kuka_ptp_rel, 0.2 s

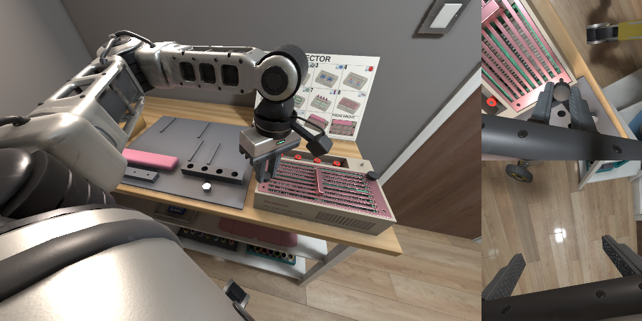R joints 41 92 -27 86 -75 104 -119, 339 -516 982, 1 24 -97, 89 45 12, 110. L joints 99 49 -88 127 100 -93 146, 334 154 945, 0 0 -100, -92 38 0, 23. Torso joints 346. Base. Head 37 44. Camera 105 50 1223, 57 44 -69, 61 -79 0

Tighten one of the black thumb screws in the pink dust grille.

R: PTP_REL {A1 1.30, A2 -4.50, A3 -0.15, A4 1.49, A5 -2.57, A6 0.62, A7 0.72}
L: PTP_REL {A1 -0.50, A2 0.08, A3 -0.37, A4 0.20, A5 -0.71, A6 0.42, A7 0.04}
L: GRIP(13.0)
SET_torso({t1 4.3})
